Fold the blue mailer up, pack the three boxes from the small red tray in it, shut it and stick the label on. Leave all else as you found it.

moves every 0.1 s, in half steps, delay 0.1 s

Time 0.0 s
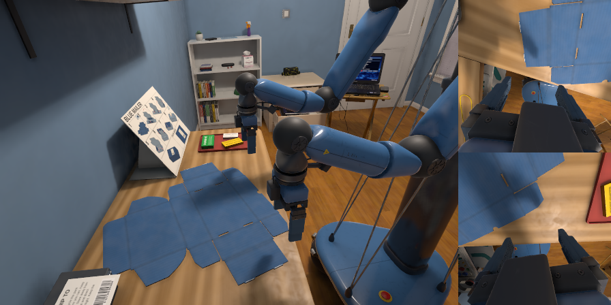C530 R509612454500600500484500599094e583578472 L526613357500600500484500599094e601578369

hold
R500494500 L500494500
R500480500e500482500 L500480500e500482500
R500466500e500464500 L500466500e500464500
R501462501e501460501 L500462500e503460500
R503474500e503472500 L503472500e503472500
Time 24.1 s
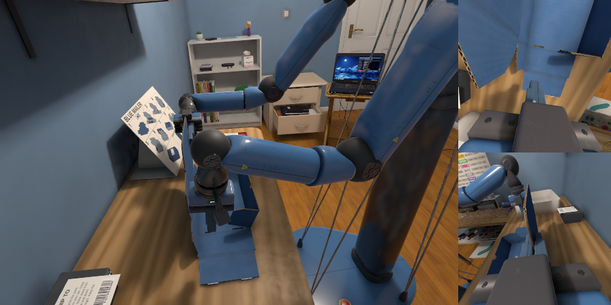C530 R460587421510522403401496489007e534566476 L478613353490599513599509510000e561572361

L425542488504500496500
L440540512504500496500
L448540524504500496500
L457536530503500497500
L490528551502500496500
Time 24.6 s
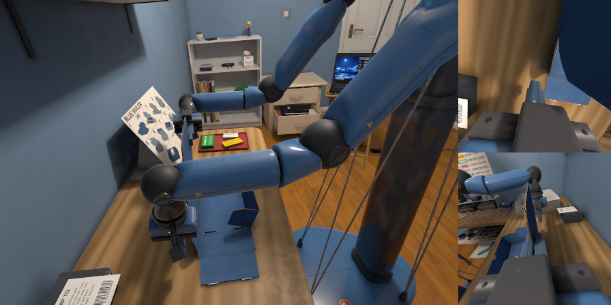C530 R460588421510521403401497489007e534566476 L458626351496598519599502511000e537555356

L523518566501500499500
L544510547500500508500
L553502519499500520500
L556500510496500525500
L553502510495500530500
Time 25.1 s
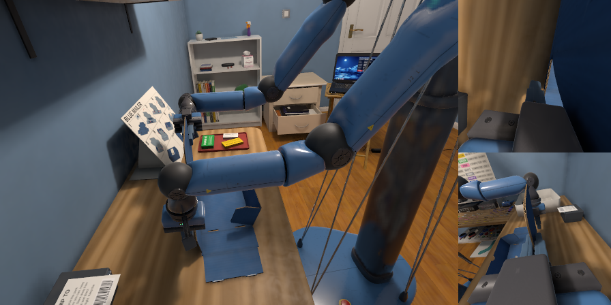C530 R461588421511522403401497488007e533565476 L467629361488597520599510510000e556570362

L547502519495500530500
L544502530495500527500
L538502544496500525500
L529504552496500523500
L519506556497500520500
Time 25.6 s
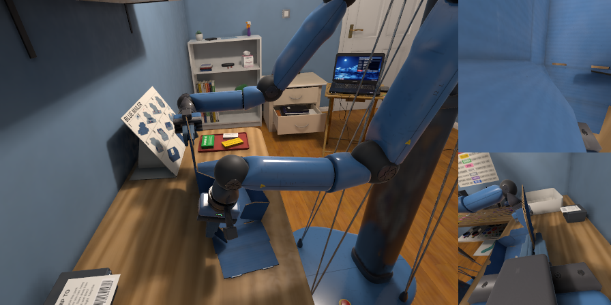C530 R461588421514522403401498485008e532565476 L477628367466593516594533510000e576579366

L505510555497500517500
L491510558497502514500
L475506556498502513500
L467502550498500510500
L459500541498500507500
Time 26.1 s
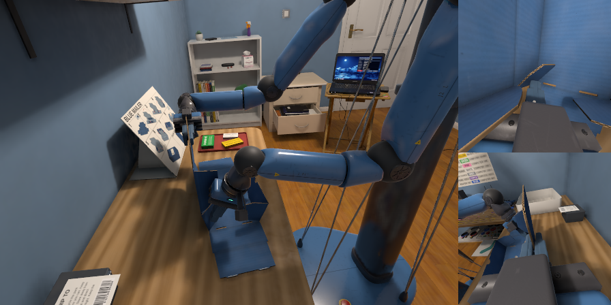C530 R460588421512522403401497487007e533565477 L477629381452587513588547509000e585581369

L457498530
L468498516
L493484507
L528456504
L557434502509488495500
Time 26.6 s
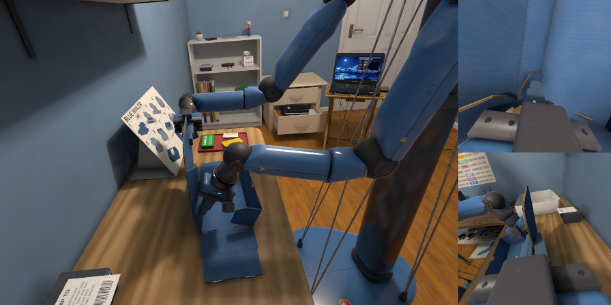C530 R460587421510521403401497489007e534566476 L470628388450586513586549509000e579579371

L571430494526462481500
L569440480541438473500
L557464461548426475500
L548486452547420480500
L545500455547418486500
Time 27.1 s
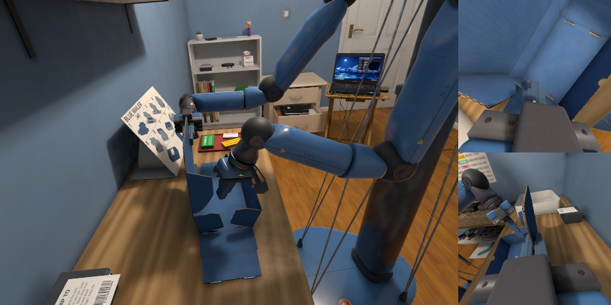C530 R461587421510521403401497489007e534566476 L486612384456588518579528554000e588581369

L545506458544418492500
L545508460540416496500
L542512463540414499500
L541514465539414504500
L539516463539414507500
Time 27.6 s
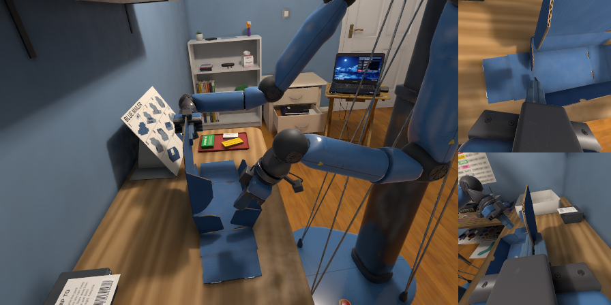C530 R460587421510521403401497489007e534566476 L498614372448584516514490598000e606582369

L538516462539416510500
R500498503499500501500 L538518462541416514500
R501494510494500500500 L540522460542416518500
R499492517492500500500 L538524459542420521500
R498490521489500500500 L537528460542426524500
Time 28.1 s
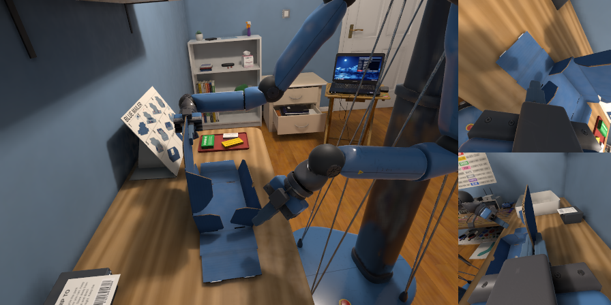C530 R460587422510519402401497489007e534566477 L509619362432574498446452569000e628578371

R498488524487500501500 L531532463540432525500
R499490523489500500500 L515538469535444525500
R498492518489498500500 L501542475529454525500
R497494517490500501500 L494544479526462525500
R498494515492500500500 L484542485519474518500
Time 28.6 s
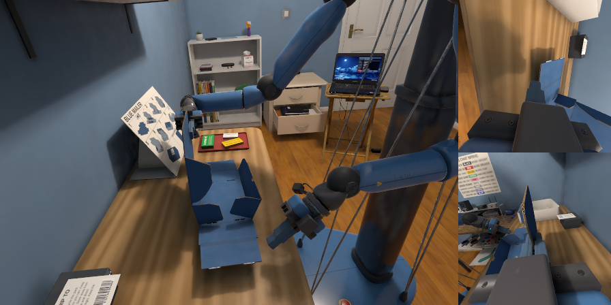C530 R460584427511509401401497489007e532564479 L515628352423560479437423510000e637574372

R501496513493500501500 L479536492511486512500
R498496507496500501500 L487520498
R500498503
hold
hold
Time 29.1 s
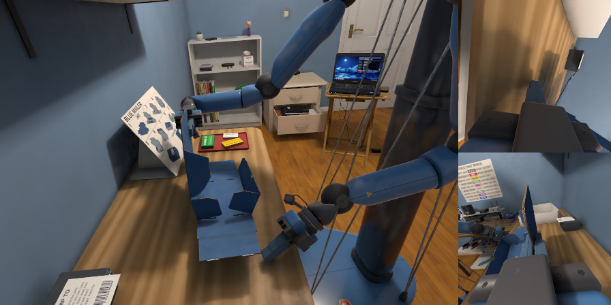C530 R459584430510505401401497490007e531564481 L511636350420555474445417495000e633576371

hold
R500500500 L483500505500498500500
R500500500500500500500 L467502509
L464502506
L469500499497500500500
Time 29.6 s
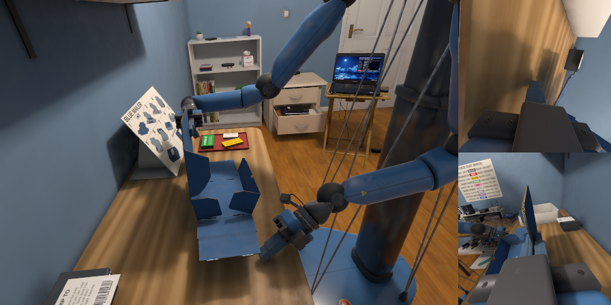C530 R460584430510505401401497490007e531564481 L508636351421555474445417494000e630577370

L476482495482500498500
L489466494469500496500
L497458494479502498500
R500500500 L500460494496506498500
R495502494503498497500 L499470496506506497500
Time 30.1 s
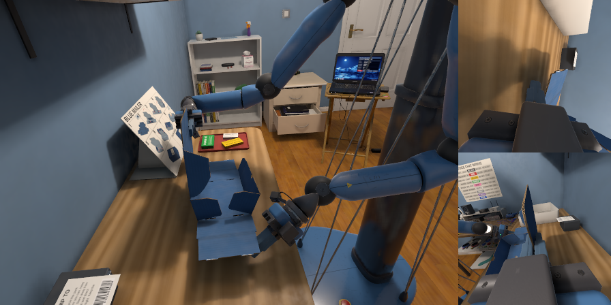C530 R459584430510505401401497490007e531564481 L503629350421552467443418507000e627578368

R486506488507498493500 L496480498510504496500
R481508482510498490500 L493488498511504495500
R481512480513498491500 L492492500514506492520
R482514478513498491500 L491490505517506489500
R482514478514498492500 L494488511519506488540
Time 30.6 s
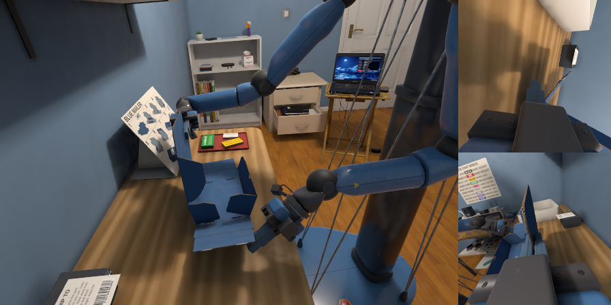C530 R455586426512511401401506489007e525558479 L502625350423560477439421502000e625579371

R482514478514498492500 L501490518519506488539
R484514480513498491500 L506496527517506489540
R482514484510500490500 L509492538516506491535
R482512489507500490500 L510486548512504492540
R482510495505500490500 L511484558506502492531
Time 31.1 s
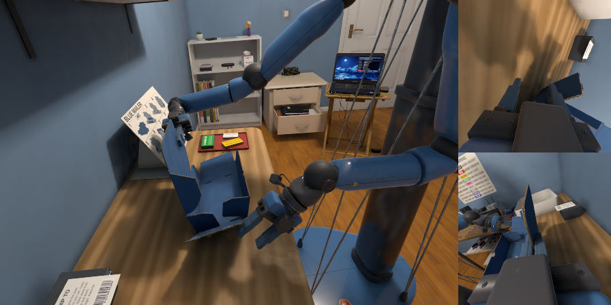C530 R451589421514519403402515489007e518552477 L502623356428569490431428494063e624579371

R486508497503500492500 L509484563503502492500
R493506498 L506490541500500494500
hold
R500504500501500499500 L500498500
hold
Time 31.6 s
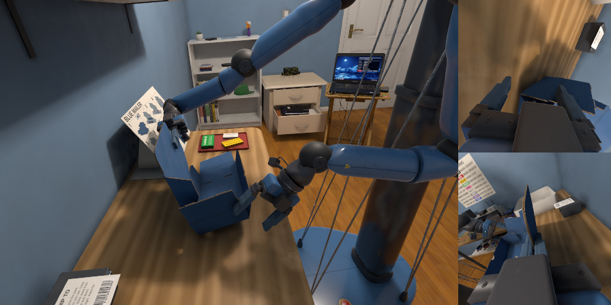C530 R448590420515520403403521489007e510541476 L504620368432573492427432492094e624579367

hold
hold
R501502501500500503500 L490504515506496500500
R506500503498500507500 L482508531513488502500
R508498503497500508500 L485508539524474505500
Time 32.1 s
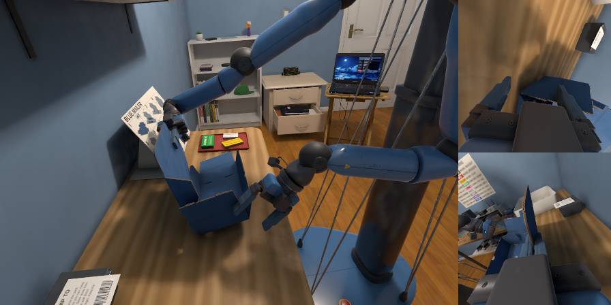C530 R448590420515520403403522490007e509541476 L503620369432573493428432490094e623579367

R510498502497498508500 L489504543531466507500
R508498500 L486490538518482505500
L478476529500502506500
R500500500499500501500 L475478529490512504500
L473484533486516500500
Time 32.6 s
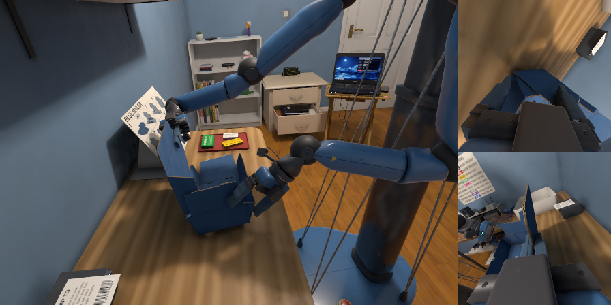C530 R449589420514520403402517489007e515548476 L499619378429570492435431468094e618580364

L472488537485518492500
R506502492 L472494540485520487500
L470502539488520481500
L473508533492518477500
L481506521496514484500
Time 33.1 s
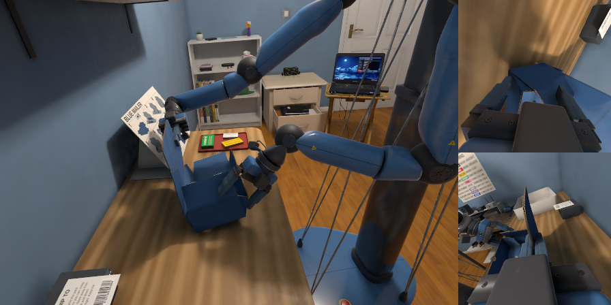C530 R449589422514520403402514488008e514548477 L493618387438578492423437487094e603582368

hold
hold
hold
hold
hold
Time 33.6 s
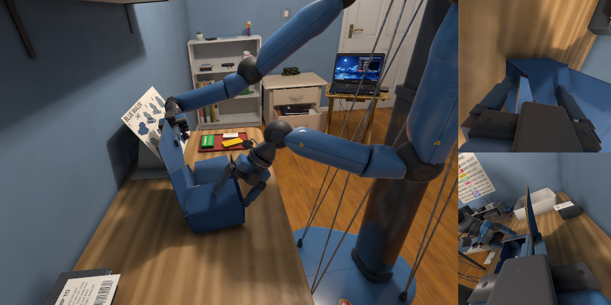C530 R449588421514520403402515489007e515548477 L491618388442581494420441491094e601582368

hold
hold
R511504498 L499504501502500487500
R520500501499500499500 L497510503502500476500
R524496502 L491510505502500476500
